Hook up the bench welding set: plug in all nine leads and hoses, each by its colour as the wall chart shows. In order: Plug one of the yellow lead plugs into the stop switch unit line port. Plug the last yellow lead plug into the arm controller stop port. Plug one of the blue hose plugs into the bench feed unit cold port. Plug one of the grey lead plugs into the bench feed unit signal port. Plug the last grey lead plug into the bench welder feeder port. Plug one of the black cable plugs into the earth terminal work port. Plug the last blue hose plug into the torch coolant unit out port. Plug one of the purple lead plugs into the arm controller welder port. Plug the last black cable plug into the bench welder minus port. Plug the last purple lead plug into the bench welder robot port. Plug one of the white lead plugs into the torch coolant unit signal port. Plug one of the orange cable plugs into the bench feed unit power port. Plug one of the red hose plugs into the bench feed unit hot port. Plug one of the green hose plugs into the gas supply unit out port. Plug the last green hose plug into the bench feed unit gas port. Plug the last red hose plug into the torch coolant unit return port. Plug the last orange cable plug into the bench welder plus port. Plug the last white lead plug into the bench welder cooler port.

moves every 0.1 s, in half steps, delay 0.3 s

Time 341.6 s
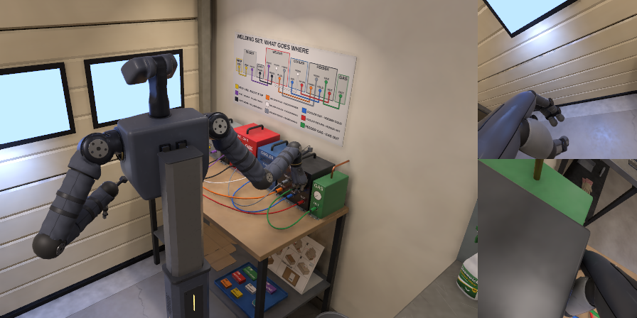C526 R580751678482591539552542426008t511535624i521558626m506559625r490543556l478542551e530705612 L360741588500598519589509455023t515472624i523434625m506434625r490460566l479461559e357702491

hold
R498500500502498498500t511534484i502478491m500484492
R491502488t510530487i502481492m501486493
R491504488t508527488i503482493m501488494
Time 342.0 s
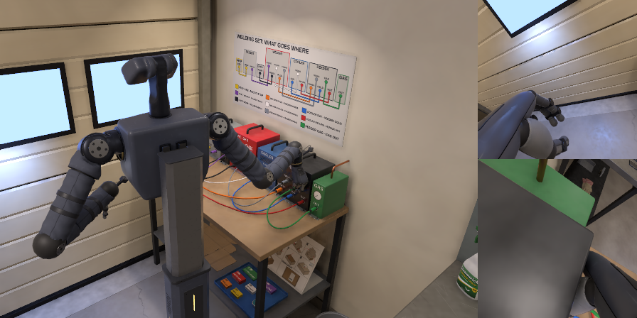C526 R581752678482591538552542426008t508536623i518558626m505560625r490543556l478542551e531705613 L360741588500598519589509455023t515472624i523434625m506434625r490460566l479461559e357702491

Rt506526490i503484494m500489495
R494500492t505524490i500485494m499490495
Rt503523491i499486495m499490496
Rt502521492i498488495m499492496
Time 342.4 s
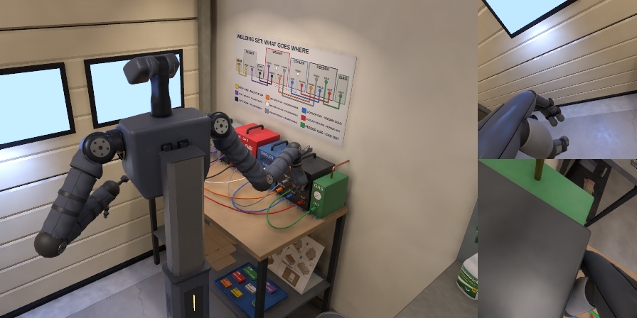C526 R580752678483590540553542427009t512535624i522558626m507559625r490543556l478542551e529706610 L360740589500598519589509455023t515472624i523434625m506434625r490460566l479461559e357702491

Rt500510497i499494498m499496498
Rt500499500i499500500m499500500
Rt500499500i499502500m500502500
Rt500498500i499503500m500503500
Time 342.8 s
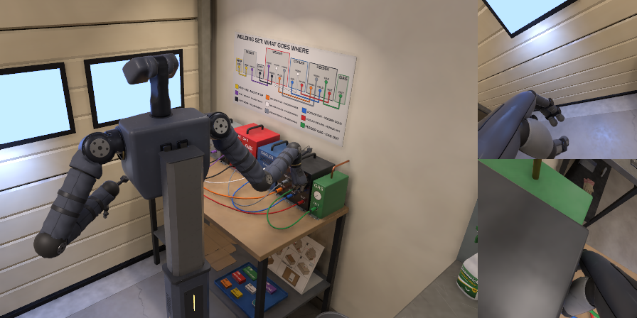C526 R580752677483590540553542427009t513534624i524558626m507559625r490543556l478542551e529706610 L360740589500598519589509455023t515472624i523434625m506434625r490460566l479461559e357702491

Rt500497500i500504500m501504500
Rt500495500i500507500m500505500r500499502l500499501
Rt501496499m500503500r500500504l500498505
Rt501499500i501503499r500499504l500498504
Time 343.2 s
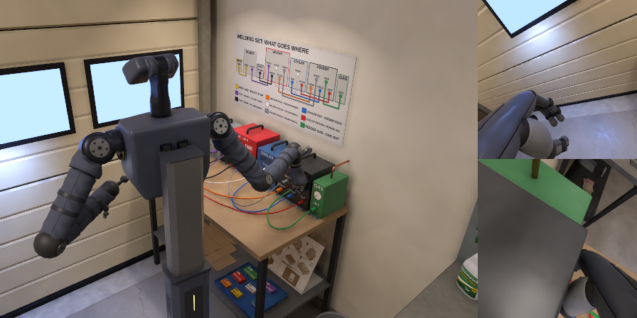C526 R579752677483590539553542426014t513531625i523560626m506561625r490543556l478542551e529706610 L360741589500598519589509455023t515472624i523434625m506434625r490460566l479461559e357702491

Rt501500500r500497504l500500504
Rr500498504l501499504
Rr500499505l501499504
hold
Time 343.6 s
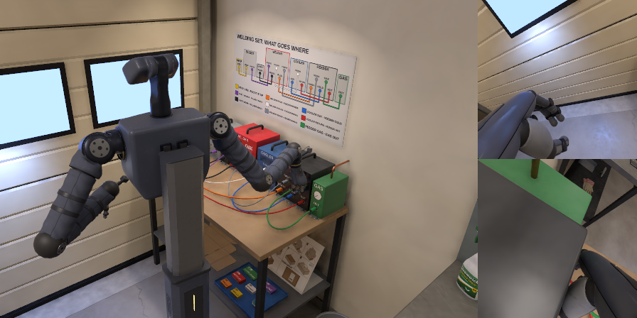C526 R579752677482590539553542426024t514527624i523566626m507566625r490542560l478540555e529706609 L360741589500598519589509455023t515472624i523434625m506434625r490460566l479461559e357702491

R501492494e506496491
R499482487t501500500l500500501
R491474477
R481470465
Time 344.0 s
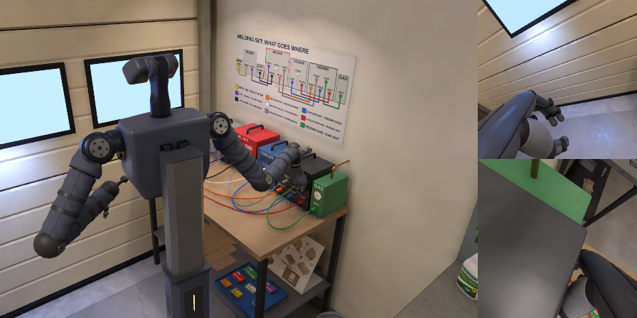C526 R579752676482590539553542426023t514527624i524566625m507566625r490540565l479539559e530706609 L360741589500598519589509455023t515472624i523434625m506434625r490460566l479461559e357702491

R464472453
R447480445
R458490458
R482496481
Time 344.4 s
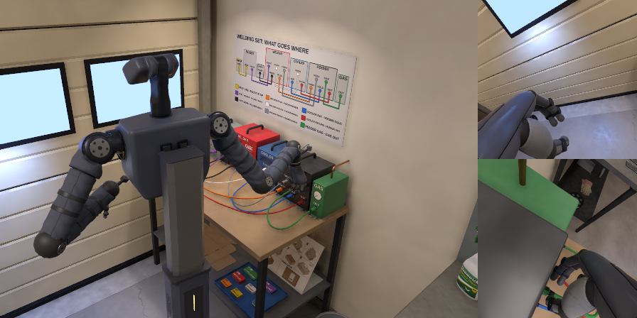C526 R577747672483590539553542426023t515527624i524566625m507566625r490540566l478539560e529707604 L360741589500598519589509455023t515472624i523434625m506434625r490460566l479461559e357702491

hold
hold
hold
R500500500
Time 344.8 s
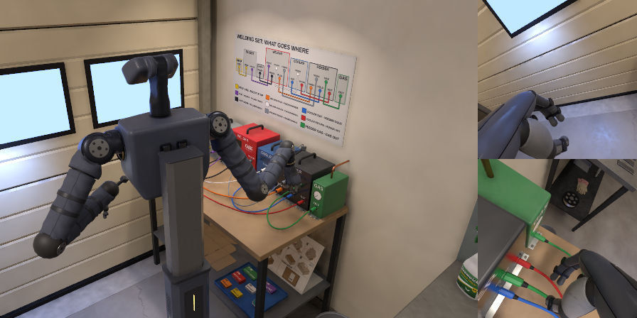C526 R569744663483590539553542427023t515527624i524566625m507566625r490540566l478539560e524710596 L360741588500598519589509455023t515472624i523434625m506434625r490460566l479461559e357702491

R489500502500496500500
R460506513497482495500e496502489
R431512523495470493500
R420512527495466493500
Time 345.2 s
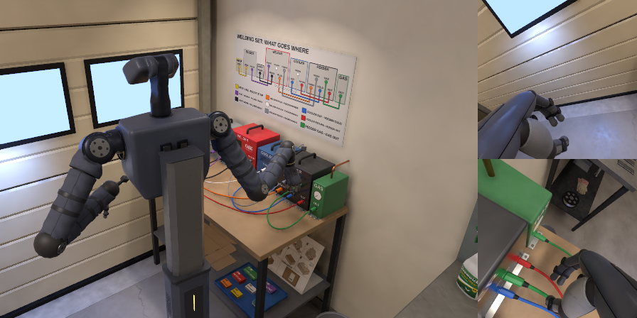C526 R569744663482590539553542426023t515527624i524566625m507566625r490540566l478539560e524710596 L360740589500598519589509455023t515472624i523434625m506434625r490460566l479461559e357702491

R420510527498466491500
R420512525498464491500
R422512525498464491500e497502495
R422510525498466491500e498500500
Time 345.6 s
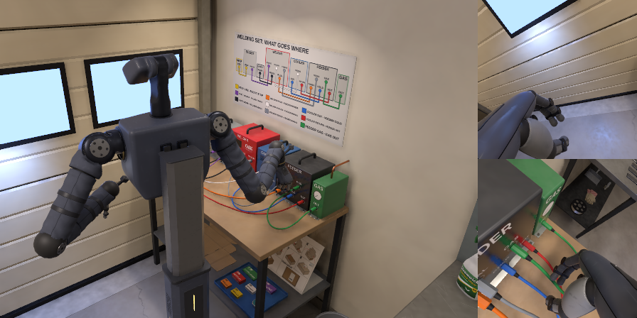C526 R557746668480592533568538437023t515527624i524566625m507566625r490540566l478539560e522711594 L360741589500598519589509455023t515472624i523434625m506434625r490460566l479461559e357702491

R422512525498466491500e497502503
R422512527500464492500
R420510527502464492500
R420510525502466492500
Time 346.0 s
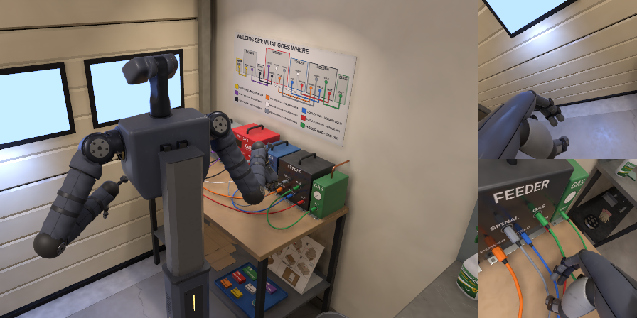C526 R537749674479595525586530459023t515527624i524566625m507566625r490540566l478539560e520712593 L360740589500598519589509455023t515472624i523434625m506434625r490460566l479461559e357702491

R423512523502466492500
R422512525502466492500e499500520
R420512525502464492500e501500523
R420512525504464493500e497504524
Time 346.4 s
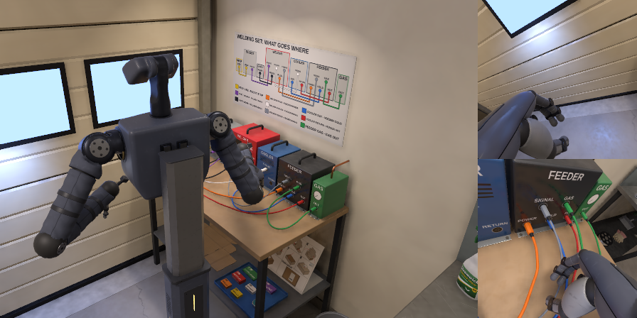C526 R519752679479596519596524484023t515527624i524566625m507566625r490540566l478539560e519714596 L360741589500598519589509455023t515472624i523434625m506434625r490460566l479461559e357702491

R422512525504466493500e492506525
R423510523504466493500e490504526
R422510525506464493500e490504526
R422512525506466493500e487504528
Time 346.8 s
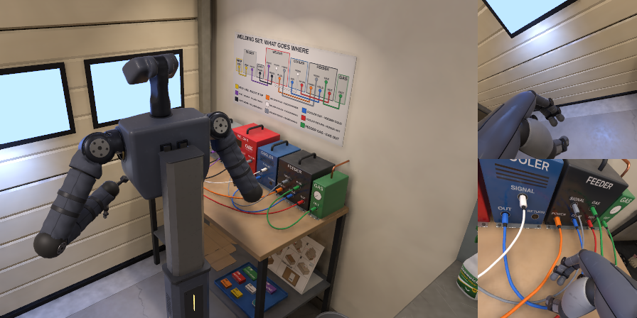C526 R502755685481597516598517511023t515527624i524566625m507566625r490540566l478539560e518714601 L360741589500598519589509455023t515472624i523434625m506434625r490460566l479461559e357702491

R423512523505466495500e485506527
R423512523507464495500e485506527
R423512523507464495500e485504527
R423510523507466495500e481504529
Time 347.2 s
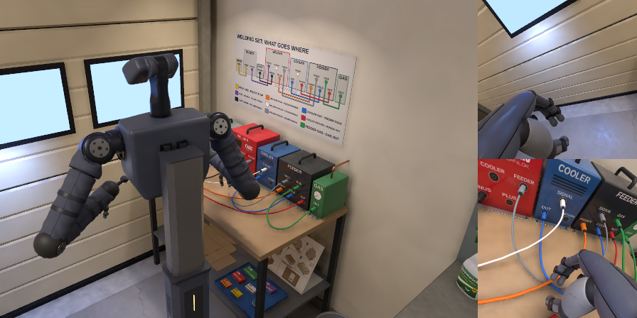C526 R485757690483597515592511537023t515527624i524566625m507566625r490540566l478539560e515715608 L360740589500598519589509455023t515472624i523434625m506434625r490460566l479461559e357702491

R423512523509466496500e479504528
R423512523509466496500e481504529
R434510520507470497500
R463504510504482499500
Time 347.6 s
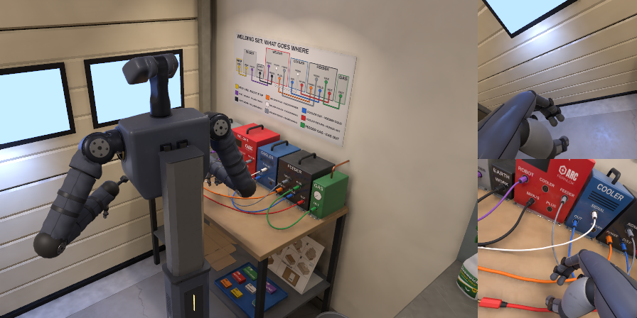C526 R468760695483597515579504561023t515527624i524566625m507566625r490540566l478539560e511716615 L360741589500598519589509455023t515472624i523434625m506434625r490460566l479461559e357702491

hold
hold
hold
hold
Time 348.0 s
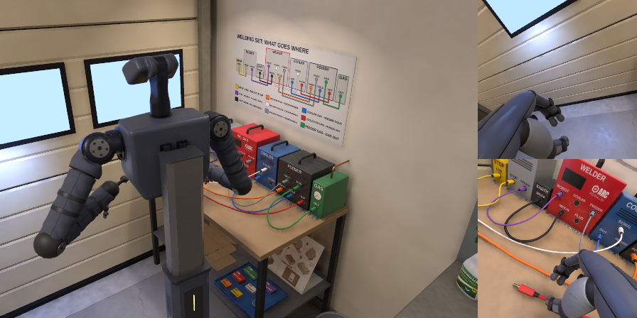C526 R456761699483597516567500574023t515527624i524566625m507566625r490540566l478539560e508717618 L360741589500598519589509455023t515472624i523434625m506434625r490460566l479461559e357702491

R476524525497498493500
R455550545495494487500
R461562534496494489500
R482564514499498494500
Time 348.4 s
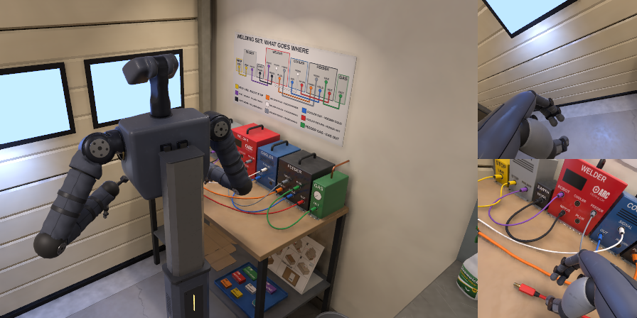C526 R456762699483597516567499574023t515527624i524566625m507566625r490540566l478539560e506717620 L360740589500598519589509455023t515472624i523434625m506434625r490460566l479461559e357702491

R498552502
R503536497
R502518498
R500506500
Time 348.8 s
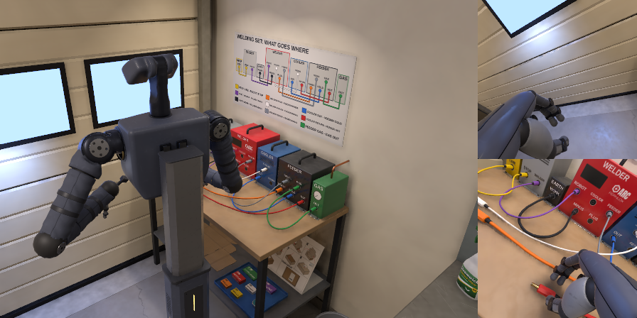C526 R450774706490599513565497576023t515527624i524566625m507566625r490540566l478539560e497718624 L360741589500598519589509455023t515472624i523434625m506434625r490460566l479461559e357702491

hold
hold
Rt500503500i500496500m500497500
Rt500504500m500496500
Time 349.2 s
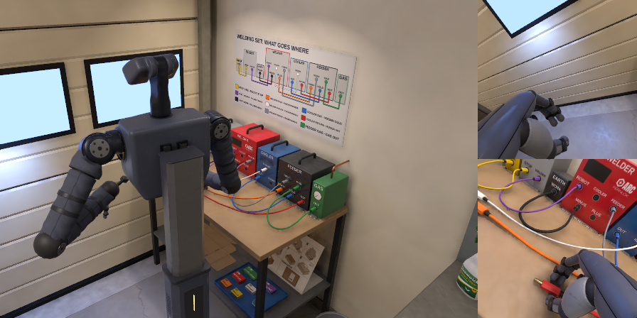C526 R450778705489598514565496576023t515528624i524566625m507566625r490540566l478539560e496719624 L360741588500598519589509455023t515472624i523434625m506434625r490460566l479461559e357702491

Ri500495500
Rt500505500i500495500m500496500
Ri500495500m500496500
Rt500505500i500495500m500496501
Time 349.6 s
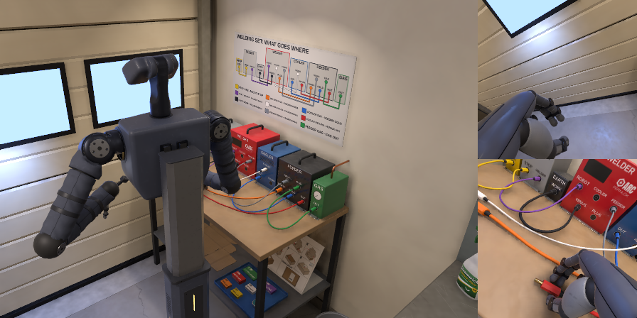C526 R450778705489598514565496576020t515528624i524563625m507563625r490540566l478539560e496719624 L360741588500598519589509455023t515472624i523434625m506434625r490460566l479461559e357702491

Rt501501500i500499500m500496501
Rt501505499i499498500m500499500
Rt501513496i499495498m499497498r500500498l501501498
Rt502520493i498491496m499495496r500500497
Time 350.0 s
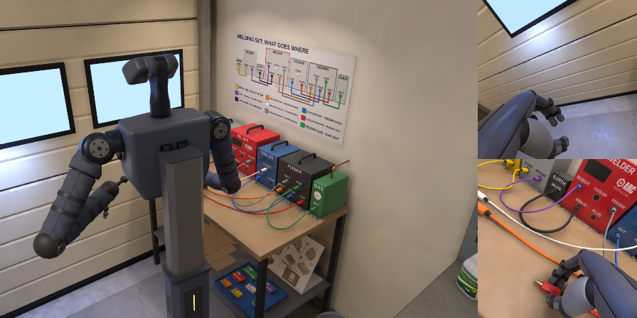C526 R450778705489598514565496576013t514531625i524558626m507559625r490540566l478539560e496719624 L360741588500598519589509455023t515472624i523434625m506434625r490460566l479461559e357702491

Rt502522492i498490496m499492496r500500497l501500497
Rt502520493r500500497l500500497
Rr500500497
Rr500500497l500500498
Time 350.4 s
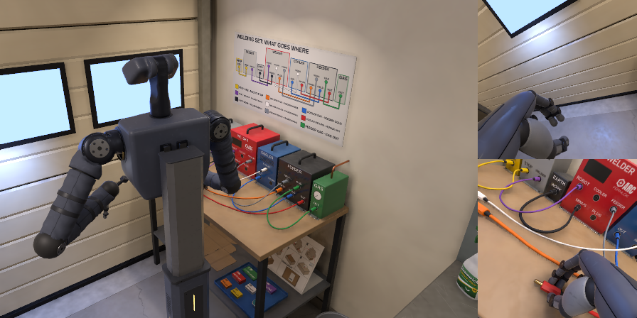C526 R450778706489598514565496576010t515532624i524557625m506558624r490540564l479540558e496719624 L360741589500598519589509455023t515472624i523434625m506434625r490460566l479461559e357702491

Rr500500497l501501498
R502502498
R502486498r500501498l500501498e509496504
R504464499500502502500e513494505
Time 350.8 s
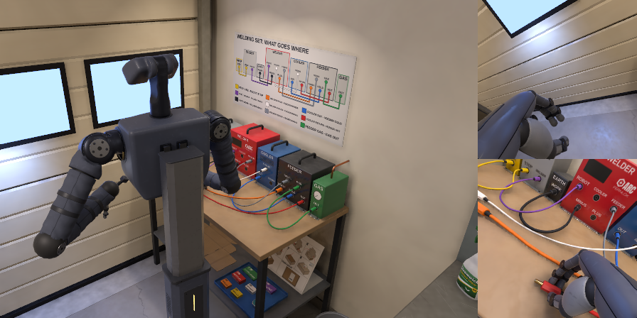C526 R450778706489598514565496576010t515533624i524557625m506558624r490540560l479540555e496719624 L360741589500598519589509455023t515472624i523434625m506434625r490460566l479461559e357702491

R512444503497512503500t501513496i499492497m500494498r500501498l500500498e509496506
R524436503495524505500l500501498
R530444505495532505500t501515495r500501499
R532458505492536506500t502517494i498492497m500492496r499502499
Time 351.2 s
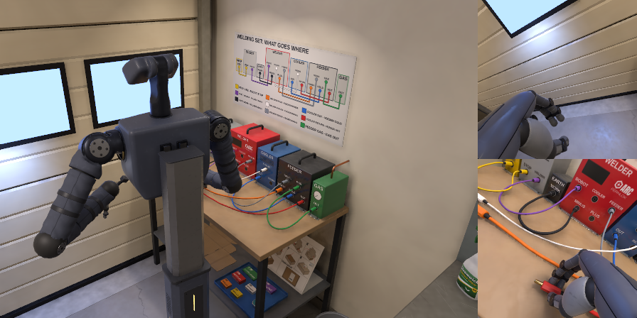C526 R450773705489598514566497575010t514533624i524557625m506558625r490541558l479541552e498718624 L360741589500598519589509455023t515472624i523434625m506434625r490460566l479461559e357702491

R534466506492536508500t502519494i497491497m499491496
R536470506494536507500t503520493i497490496
R534472506496536507500t502513496i499493498m499493497
R534474504496536509500t502514496
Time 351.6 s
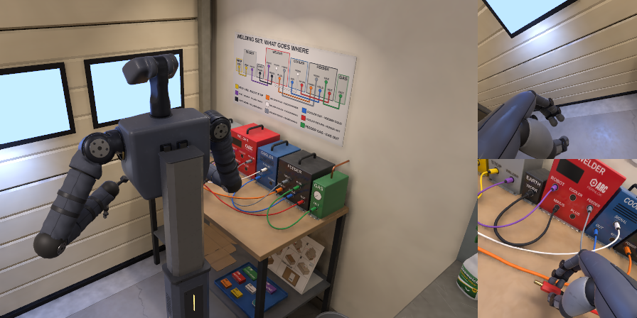C526 R457762706487598512583504556010t514533624i524557625m507558625r490542556l478542551e496718625 L360741589500598519589509455023t515472624i523434625m506434625r490460566l479461559e357702491

R536476504496536509500t502513496e491496510
R536476504496536507500t502514496e491496512
R538476505498536508500e490498510
R538478503498536510500e490500506
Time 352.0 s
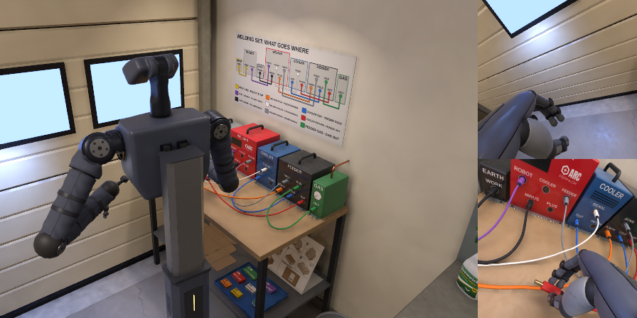C526 R465756707483598513594512531010t514533624i524557625m506558625r490543556l478542551e493718627 L360741589500598519589509455023t515472624i523434625m506434625r490460566l479461559e357702491

R541480499498536510500e493500505
R544482498500536508500e495500503
R548482497500538508500e498500502
R552484496502538509500
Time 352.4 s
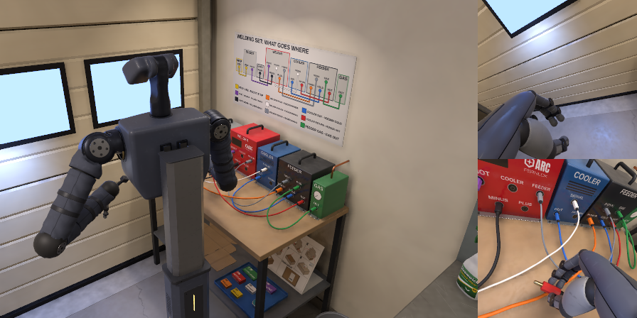C526 R473751708480597516598519504010t514532624i524557625m506558625r490543556l478542551e491718628 L360741589500598519589509455023t515472624i523434625m506434625r490460566l479461559e357702491

R557490493502536509500
R562494490502536509500
R569496485502536509500
R576502481502536509500
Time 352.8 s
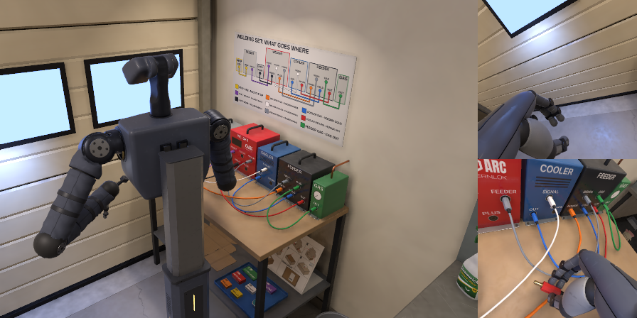C526 R482747708479595523595526480010t514532624i524557625m506558625r490543556l478542551e491718628 L360741589500598519589509455023t515472624i523434625m506434625r490460566l479461559e357702491

R585510478505536507500
R593518478506536508500
R599528482505534507500
R597540489505532505500
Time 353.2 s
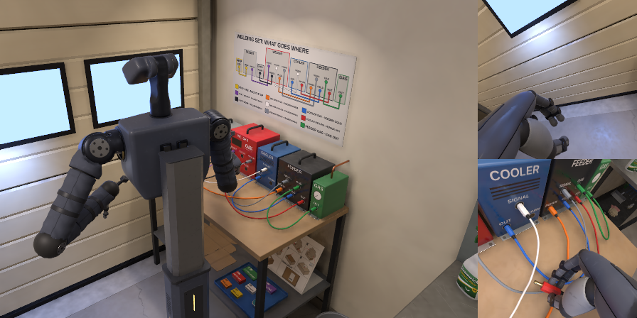C526 R498747705479593530584533456010t514532624i524557625m506558625r490543556l478542551e493719625 L360741589500598519589509455023t515472624i523434625m506434625r490460566l479461559e357702491

R588556502505526503500t504515495i498493497
R577570514503520503500t504517495i498492497m500492496
R567574522502514502500t504519493i498491496m500491495
R554566523502510500500t503520493i498490496
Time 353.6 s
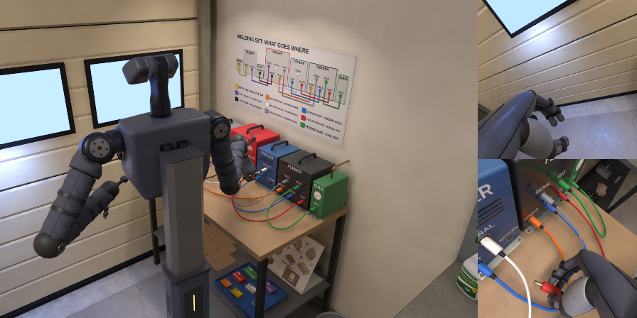C526 R519753701483591539567539437010t514532624i524557625m506558625r490543556l478542551e496719622 L360740589500598519589509455023t515472624i523434625m506434625r490460566l479461559e357702491

R530540513
R509512504
Rt503517495i498491497m499493497
Rt502514496i498493498m499494498
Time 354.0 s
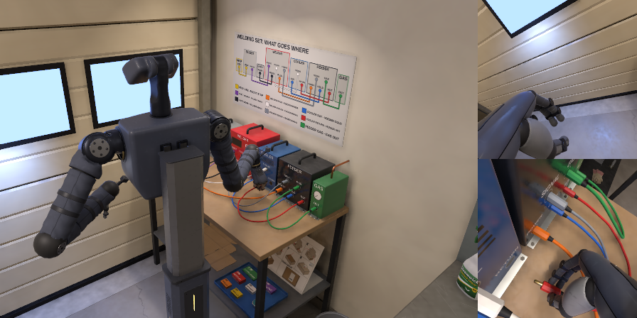C526 R535769705486589543558542430009t514533624i524557625m506558624r490543556l478542551e500717627 L360741589500598519589509455023t515472624i523434625m506434625r490460566l479461559e357702491

hold
hold
Ri499492497
R500500502
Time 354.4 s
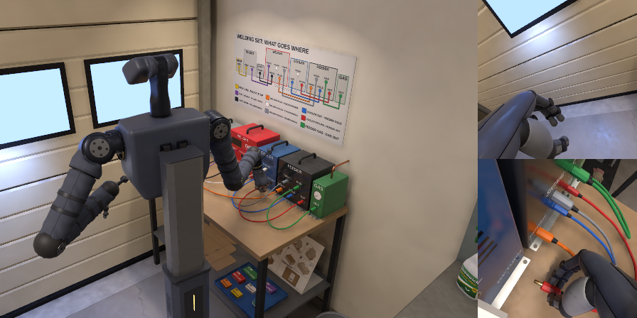C526 R535770706487589543558542431010t514533624i523557626m506558625r490543556l478542551e500717627 L360741589500598519589509455023t515472624i523434625m506434625r490460566l479461559e357702491

hold
hold
hold
R522498513500506498500e515490516
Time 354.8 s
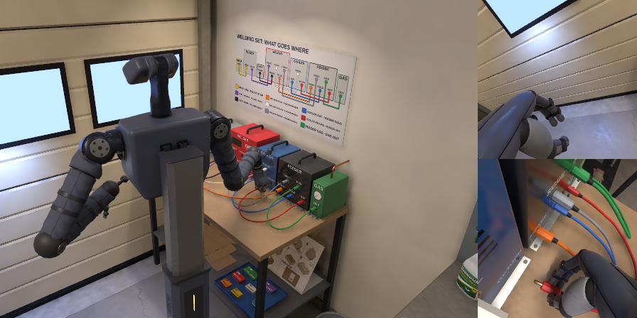C526 R535770706486589543558542431010t514532624i524557625m506558625r490543556l478542551e500717627 L360741589500598519589509455023t515472624i523434625m506434625r490460566l479461559e357702491

R541494526502510498500
R541494528502506498500t502515495m500493496
R528498521t502514496m500494497
R515500514
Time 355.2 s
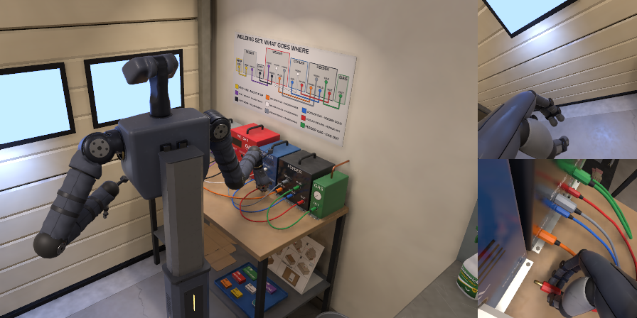C526 R540769709489589544556542429010t514532624i524557625m506558625r490543556l478542551e502715630 L360741589500598519589509455023t515472624i523434625m506434625r490460566l479461559e357702491

R508498508
R507498506
R509500506
R509500506
